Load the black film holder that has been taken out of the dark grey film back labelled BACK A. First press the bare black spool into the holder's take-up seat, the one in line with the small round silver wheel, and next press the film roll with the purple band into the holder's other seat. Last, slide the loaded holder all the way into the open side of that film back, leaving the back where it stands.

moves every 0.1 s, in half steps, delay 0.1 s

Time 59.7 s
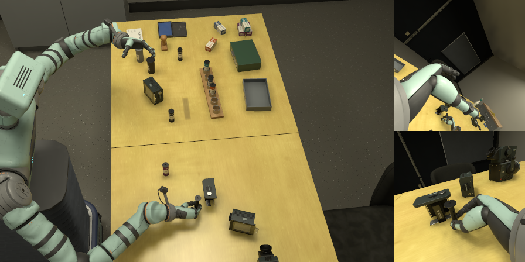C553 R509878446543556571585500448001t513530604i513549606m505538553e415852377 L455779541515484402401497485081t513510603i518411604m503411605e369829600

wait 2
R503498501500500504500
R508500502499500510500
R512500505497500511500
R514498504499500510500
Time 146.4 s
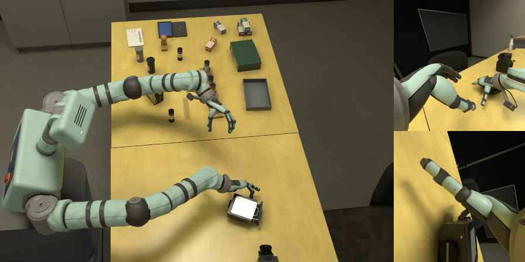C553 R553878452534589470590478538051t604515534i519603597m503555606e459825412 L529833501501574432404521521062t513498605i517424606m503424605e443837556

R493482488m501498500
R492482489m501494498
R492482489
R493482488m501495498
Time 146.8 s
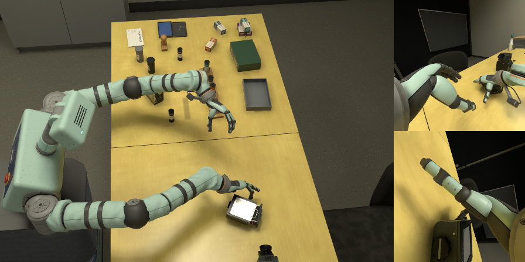C553 R552874450534589470590479538050t604515534i519603597m504553606e458822409 L529833501501574432404521521062t513498605i517424606m503424605e443837556

R492482490
R492484490m500498499
R494486489
R495490491
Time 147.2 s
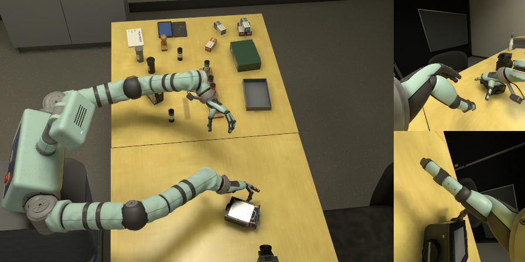C553 R552872448534589470590478538050t604515534i519603597m505551605e458821408 L529833501501574432404521521062t513498605i517424606m503424605e443837556

R494492494
hold
hold
R495494496
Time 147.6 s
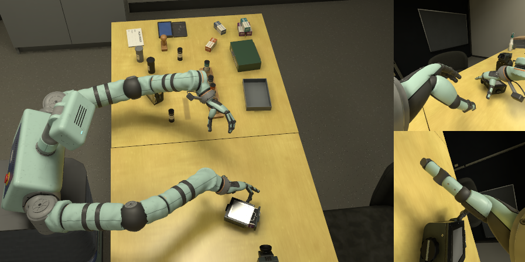C553 R551871447534589470590479538050t604515534i519603597m505551605e457820406 L529833501501574432404521521062t513498605i517424606m503424605e443837556

R494492494
R494492494
R493490492
R493490492
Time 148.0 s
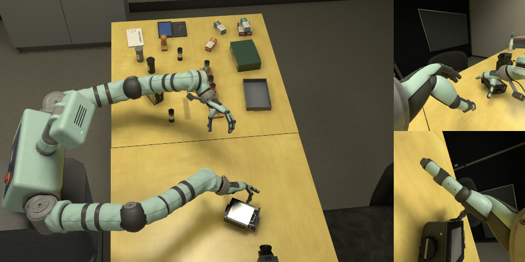C553 R551870446534589470590479538050t604515534i519603597m505551605e457820406 L529833501501574432404521521062t513498605i517424606m503424605e443837556

R492490490
R492488490
R492488489
R492488489
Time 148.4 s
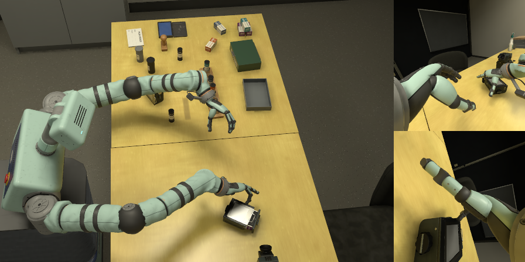C553 R550868444534589470590478538049t604515534i519603597m504550605e456818403 L529833501501574432404521521062t513498605i517424606m503424605e443837556

R492490490
R493490488
R493488488
R492488489t500501501
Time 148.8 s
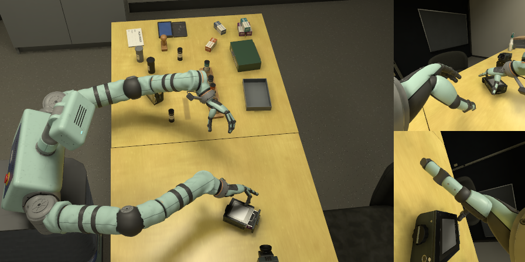C553 R549867441534589470590478538049t604515534i519603597m504550605e455816400 L529833501501574432404521521062t513498605i517424606m503424605e443837556

R492488489
R492488489t500501500
R492490490
R492490490
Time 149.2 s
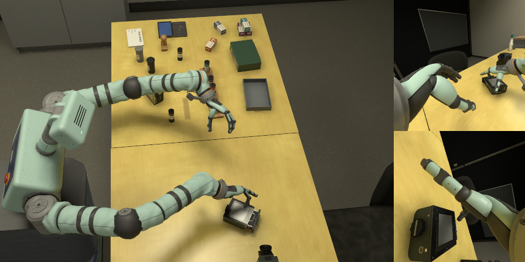C553 R548865439534589470590478538048t604516534i519603597m504550605e454815398 L529833501501574432404521521062t513498605i517424606m503424605e443837556

R492492490
R492492490
R493492492
hold
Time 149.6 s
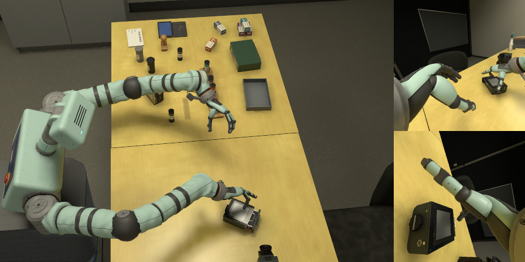C553 R547864437534589470590478538048t604516534i519603597m504550605e453814396 L529833501501574432404521521062t513498605i517424606m503424605e443837556

hold
R497498499
hold
R497496499
hold
R497496499502502499500
R496496500504506495500
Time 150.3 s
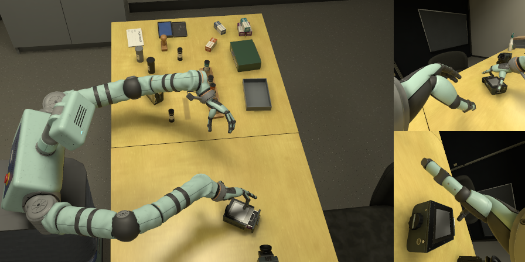C553 R547864437534589470590478538048t604516534i519603597m504550605e453814396 L529833501501574432404521521062t513498605i517424606m503424605e443837556

R496494500511514492500
R496492500518522488500
R493492499524528485500
R491492500527534483500
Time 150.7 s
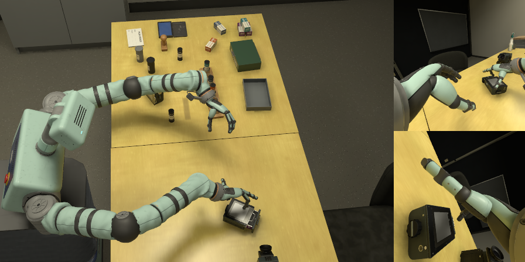C553 R547863437537589475592468523048t604516534i519603597m504550605e453814395 L529833501501574432404521521062t513498605i517424606m503424605e443837556

R492492502531538481500
R492490502532538480500
R492490502532538480500
R492492502532538480500e508502527
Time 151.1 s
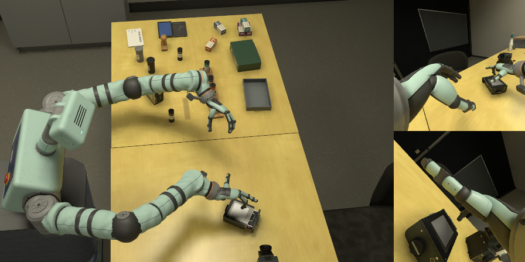C553 R546862437545588485586453482048t604516534i519603597m504550605e454815396 L529833501501574432404521521062t513498605i517424606m503424605e443837556

R492492502532538480500e507492537
R493492499531538481500e506488545
R492494502531540481500e505490550
R492494502531540478500e510504547
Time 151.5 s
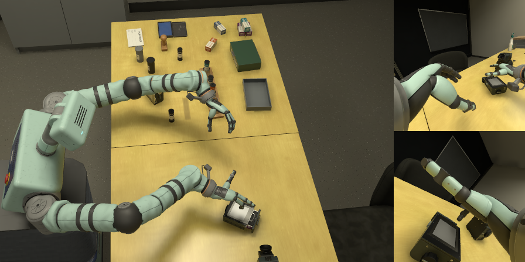C553 R545861438554584491571449451048t604516534i519603597m504550605e454812401 L529833501501574432404520521062t513498605i517424606m503424605e443838556

R491498500530538479500e509508545
R494504501531538481500e507510546
R495498503532540480500
R492504502532540480500
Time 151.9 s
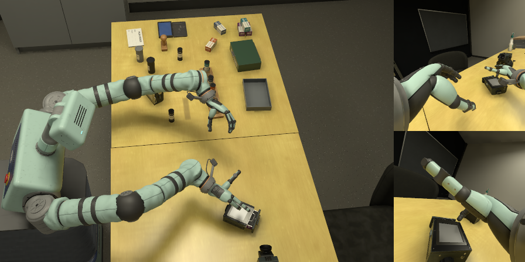C553 R544861438565575492539457418048t604516534i519603597m504550605e455812412 L529833501501574432404521521062t513498605i517424606m503424605e443837556

R492504502531538481500
R491506500531538481500e507522546
R492506502532538480500
R492502502532538480500
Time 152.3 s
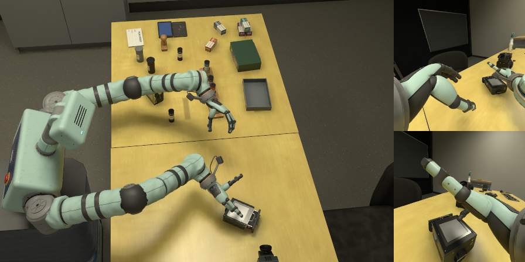C553 R543863439573568489511473404048t604516534i519603597m504550605e456814418 L529833501501574432404521521062t513498605i517424606m503424605e443837556

R494504501529536482500
R494502501524532485500
R494502501518524488500
R496500500513516491500
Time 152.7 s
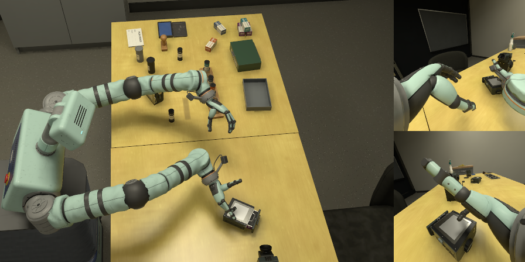C553 R543864439578560482481496402048t604516534i519603597m504550605e457820426 L529833501501574432404521521062t513498605i517424606m503424605e443837556

R496498500507510496500
hold
R496496497
hold
hold
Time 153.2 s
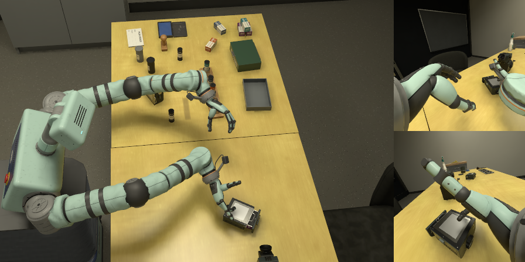C553 R543864439578559481477499403048t604516534i519603597m504550605e457821427 L529833501501574432404521521062t513498605i517424606m503424605e443837556

hold
Rt497494514i499482508m500515502
Rt483483538i499489506m499535502
Rt461476552i499496501m499542497
Rt441475548i499505496m499532493
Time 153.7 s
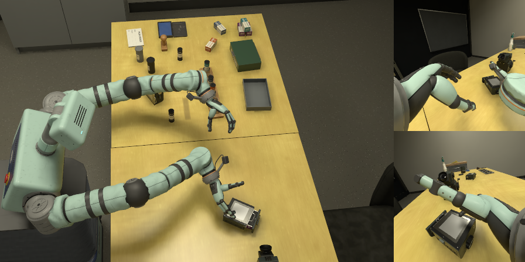C553 R543864439578559481477499403066t595504560i518592603m504573608e457821427 L529833501501574432404521521062t513498605i517424606m503424605e443837556

Rt432476526i500512491m500524488
Rt446479505i500515488m500517489
Rt470485494i500512491
Rt486492492i500507494m500508494
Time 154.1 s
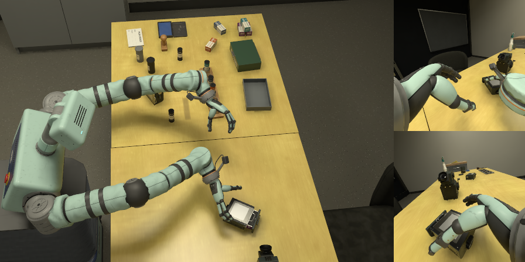C553 R543864439578559481477499403081t519473594i518607592m504606594e457821427 L529833501501574432404521521062t513498605i517424606m503424605e443837556

Rt495496496
Rt498499498
hold
R497498499t499503502i500497503m500497503
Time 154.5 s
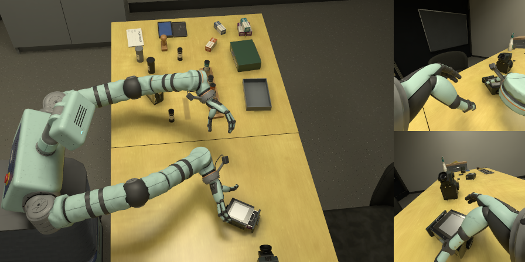C553 R543864439578559481477499403081t514469590i518610590m504610591e457821427 L529833501501574432404521521062t513498605i517424606m503424605e443837556

R499502498502500499500t499504504i500496504m500495504
R498508496t499504504i500496504m500495504
R500514496t500502501i499500500m500499500
R500518496500498500500t500503501i500497501m500499500
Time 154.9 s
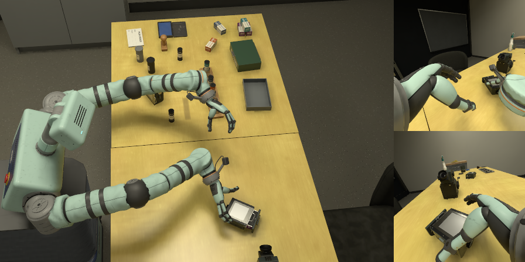C553 R543866439578559481477500403081t513473593i518606593m504606595e458822427 L529833501501574432404521521062t513498605i517424606m503424605e443837556

R500520496t500500499i500498501m500499501
R501520497t500501500m500499501
R499516498t500506504i500495503m500497501
R496512500t500513508i500490505m500494502
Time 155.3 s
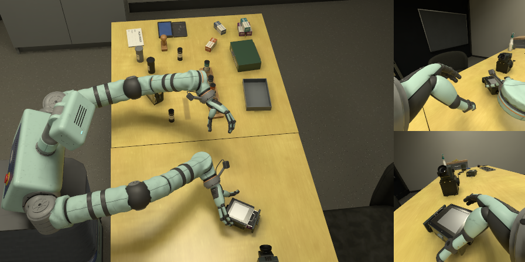C553 R544871439579559482478500403081t513475594i518603595m504605595e458825427 L529833501501574432404521521062t513498605i517424606m503424605e443837556

R495506498t500514507i500489505m500494502
R496502497t500495497i500503499m500502500
R496500497502500499500i500508496
Rt500489494
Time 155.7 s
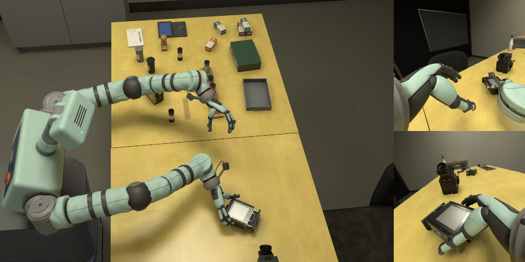C553 R544873439579559482478500403081t513478596i518600597m504603596e458826427 L529833501501574432404521521062t513498605i517424606m503424605e443837556

Rt500495497
R497496499t500499499
Ri500501500
hold
Rt500502502i500498502m500497503
Rt500506505i500492505m500492506
